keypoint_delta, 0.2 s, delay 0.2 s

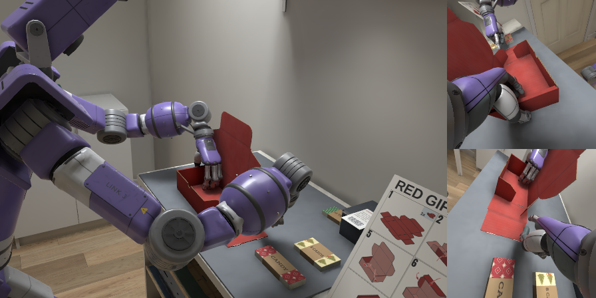R 126 562 825, 2 99 -15, -14 15 98, 0, tips 31 83 87, 27 143 97, 5 40 64, -10 37 59. L -57 566 1129, -17 98 -3, -54 -7 84, 43, tips 15 -18 124, 21 -76 126, 4 -75 125, -12 -76 122. Base. Camera 1411, 1 37 93, 100 -2 0

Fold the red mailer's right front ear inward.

R482501517501499495502501504t500500500i500499500m500500501r500500501 L500507501493498505498501497t500500500i500500500m500496503r500500499 B500500500
